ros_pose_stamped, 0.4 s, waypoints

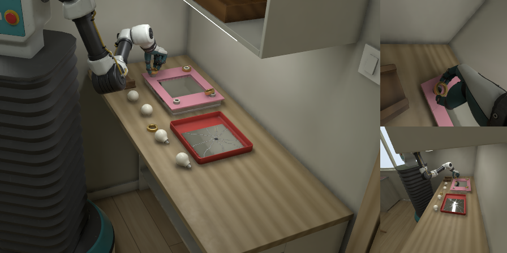R 421 -358 75, 0 0 -100, 94 -34 0, 34, tips 15 22 124, 24 71 125, 6 72 125, -10 43 55, -22 42 50. Base. Camera -1412 -765 1033, 83 10 -55, 16 -98 6
pose: {position: {x: 0.4210, y: -0.3581, z: 0.0750}, orientation: {x: -0.819, y: -0.574, z: 0.000, w: 0.002}}
gripper: {position: 0.0344}
thumb: {thumb_x: 0.0150, thumb_y: 0.0219, thumb_z: 0.1241}
index: {index_x: 0.0235, index_y: 0.0710, index_z: 0.1250}
middle: {middle_x: 0.0063, middle_y: 0.0715, middle_z: 0.1254}
ring: {ring_x: -0.0099, ring_y: 0.0433, ring_z: 0.0554}
little: {little_x: -0.0219, little_y: 0.0419, little_z: 0.0505}
base: {forward: 0.0000, left: 0.0000, turn_left: 0.000}

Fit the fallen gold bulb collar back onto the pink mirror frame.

pose: {position: {x: 0.4214, y: -0.3580, z: 0.0704}, orientation: {x: -0.818, y: -0.575, z: 0.003, w: 0.000}}
gripper: {position: 0.0196}
thumb: {thumb_x: 0.0163, thumb_y: 0.0386, thumb_z: 0.1202}
index: {index_x: 0.0223, index_y: 0.0627, index_z: 0.1231}
middle: {middle_x: 0.0062, middle_y: 0.0631, middle_z: 0.1222}
ring: {ring_x: -0.0100, ring_y: 0.0436, ring_z: 0.0553}
little: {little_x: -0.0212, little_y: 0.0410, little_z: 0.0509}
base: {forward: 0.0000, left: 0.0001, turn_left: 0.000}
